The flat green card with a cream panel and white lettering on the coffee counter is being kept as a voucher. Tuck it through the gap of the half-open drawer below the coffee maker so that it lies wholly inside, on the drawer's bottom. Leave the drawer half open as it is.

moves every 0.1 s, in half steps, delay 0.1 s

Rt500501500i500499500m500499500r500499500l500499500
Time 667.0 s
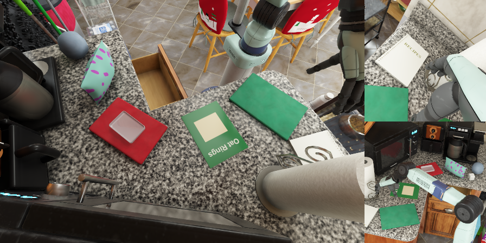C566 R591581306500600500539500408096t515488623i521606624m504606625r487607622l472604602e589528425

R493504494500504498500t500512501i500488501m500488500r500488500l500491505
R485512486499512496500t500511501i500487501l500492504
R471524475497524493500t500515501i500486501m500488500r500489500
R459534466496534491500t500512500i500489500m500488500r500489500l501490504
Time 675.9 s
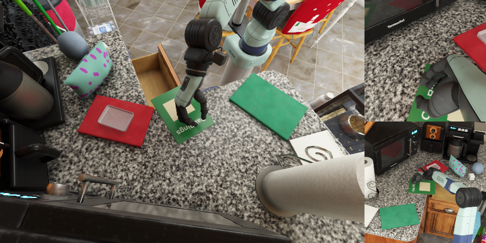C566 R514617302545577455416520449013t516535622i521561624m504565624r488568622l472570609e562539416

R455498563507530461500i500506502m500503501
R454498565505530460500
R454498565505530460500m500501500
R452500567505528460500
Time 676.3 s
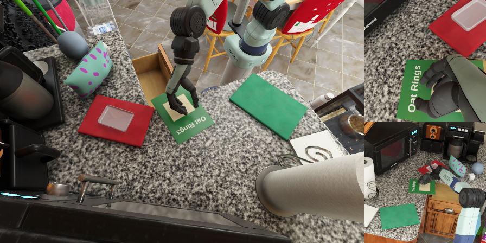C566 R507616312553567449416540465025t515527625i521567626m504568625r488568622l472570609e561539419

R452502567507528461500
R454504565507528461500
R455504563507530461500
R457506562505530460500
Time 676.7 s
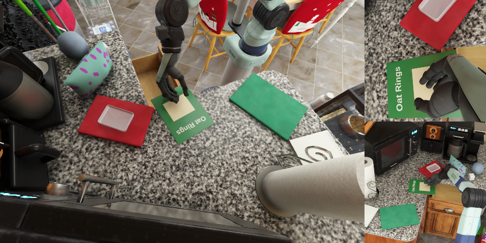C566 R500616323558556442422560480025t515527625i521567626m504568625r488568622l472570609e558540422

R457508560505530460500
R460510558505530460500
R463512555507530461500
R465514553507530461500e472516514
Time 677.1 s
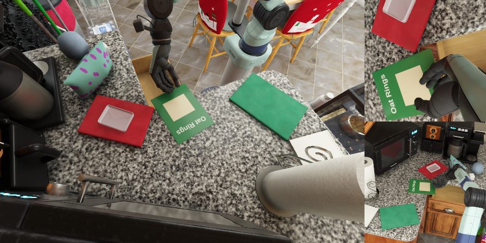C566 R493617332559545433435576494025t515527625i521567626m504568625r488568622l472570609e555541424

R469518546505528460500
R473524545505528460500
R480528534505528460500
R483534527507530461500
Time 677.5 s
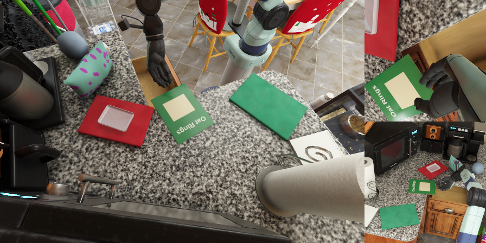C566 R487620340555533423457590508025t515527625i521567626m504568625r488568622l472570609e550545426

R492542515507530461500
R499548504505530462500
R509550488504528464500
R517544471503524468500
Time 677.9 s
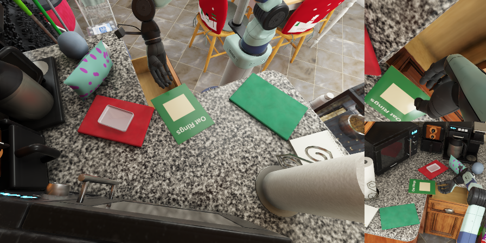C566 R486626342549525416477596515025t515527625i521567626m504568625r488568622l472570609e547547425

R524530456503516476500
R528516449
R525506454
R519502463
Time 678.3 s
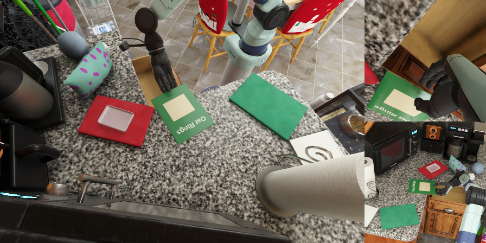C566 R490630335544520413491598518025t515527625i521567626m504568625r488568622l472570609e545549422

R511500478
hold
hold
hold
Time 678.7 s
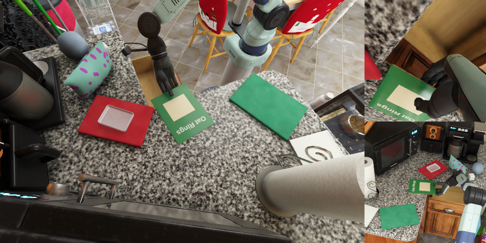C566 R492630331544521413491598518025t515527625i521567626m504568625r488568622l472570609e545550420

hold
Rt500506500i500493500m500495500r500495500l500495500
hold
Ri500493500m500495500r500495500l500495500
Rt500505500i500493499m500495500r500495500l500495500
Rt500505500i500493500m500495500r500495500l500495500
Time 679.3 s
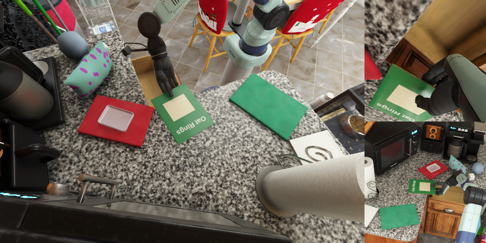C566 R492630331544521413491598518015t515532625i521560626m504563625r488563622l472565609e545549420

Rt500505500i500494500m500495500r500495500l500495500
Rt500505500i500494500m500495500r500495500l500495500
Rt500505500m500495500r500495500l500495500
Rt500505500i500497499m500495500r500495500l500495500
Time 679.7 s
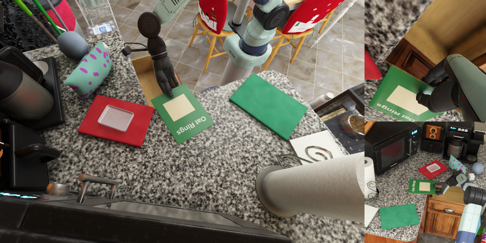C566 R492630331544521413491598518003t515537625i521554626m504557625r487557622l472559609e545549420

Rt500503499i500497499m500497500r500494500l501494500
Rt501515494i499490496m500498498r500493500l501493500
Rt503528487i498483493m500495496r501496498
Rt505538480i498479490m501493495r501495497l501498499
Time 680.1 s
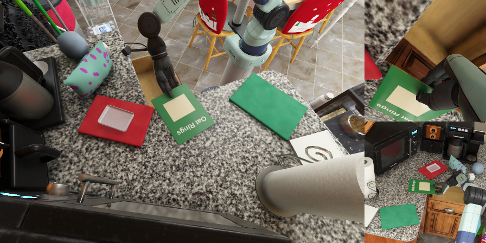C566 R492630331544520413491598518000t515538625i521551626m504553625r487551623l472552610e545549420

Rt505537481r501494497l501497499
R499492504500504500500t505536481m501495497r501496498
R498476508500506502500r501496498l501498499
R497448520501514506500r501495498l502497499
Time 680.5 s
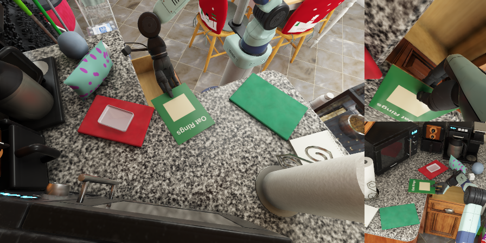C566 R492630331543520412491598518000t515539624i520551626m505552624r488551622l472552610e546549421

R500416537500524508500i499479490r500497498l501498499
R510404554504536511500
R523412569506544510500
R536432576510548509500
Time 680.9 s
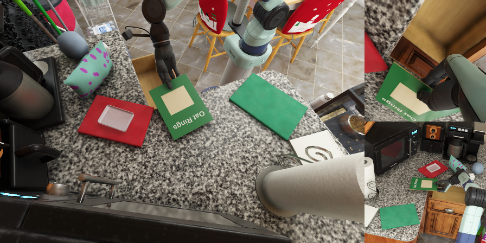C566 R491618337530523407489597520000t516540624i521552626m505552623r487550621l473549609e560538426

R543450580513548507500
R545460580515548506500t503534482m499495498r501498500
R545468580516548504500
R544472578516548502500
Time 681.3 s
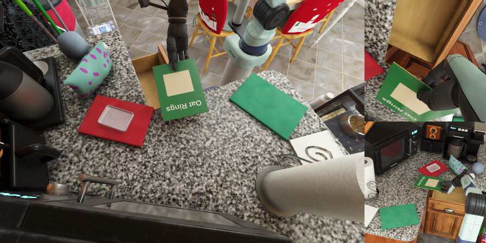C566 R496610348506529404491595528000t516540624i521552626m505552623r487550621l473549609e577530431

R542474575516548502500
R535476570518548500500
R530478564519546498500
R521482560522546495500
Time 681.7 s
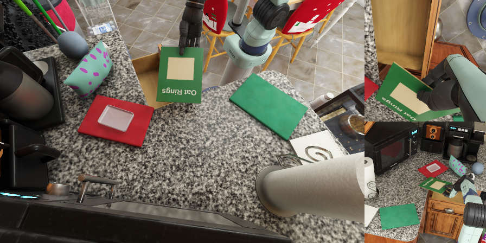C566 R502606361480537409499592538000t516540624i521552626m503552624r488550622l473550609e595526436

R514484555522544493500
R505488548525544489500
R494492542525544487500
R488494534526542484500
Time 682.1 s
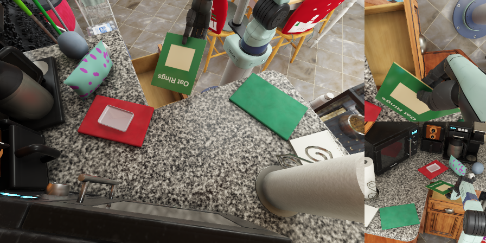C566 R504603372458550425515586549000t516540624i521552626m503552624r488550622l473550609e604525440

R481496528524542483500
R478498526525540481500m501496498r500497498l501499500
R476500525525540481500
R478500524524536483500
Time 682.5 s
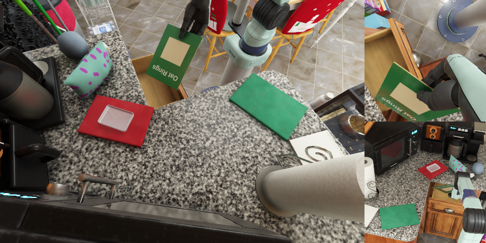C566 R501603378448564444535576555000t516540624i521552626m504552624r488550621l473549609e598525437

R481500518520530486500e455506479
R487500511514520491500
R492500506
hold
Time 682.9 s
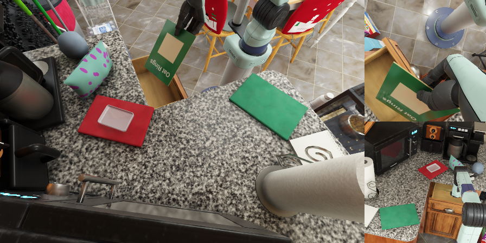C566 R498604381446573459549567556000t516540624i521552626m504552624r488550621l473549609e593526434

R500498500500502500500
Rt502533482i498477489r500498499
hold
R498502500500500498500
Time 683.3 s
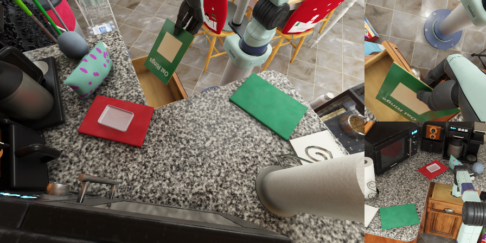C566 R498603381445574461551566555000t516540624i521552626m504552624r487550621l473549609e592526434

R490510498504500493500
R477522495510500484500
R454544487516502477500
R433564480519502472500m500497499l500499499
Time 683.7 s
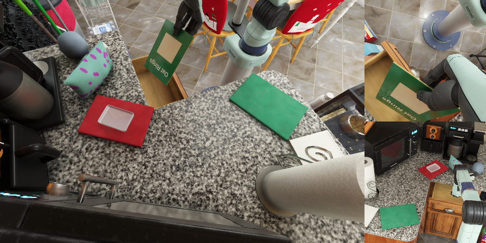C566 R497605381448577463553564556000t516540624i521552626m504552624r487550621l473549609e589527432

R420582475516502477500
R416590472
R418594471500500498500e405550457
R421594469494500507500
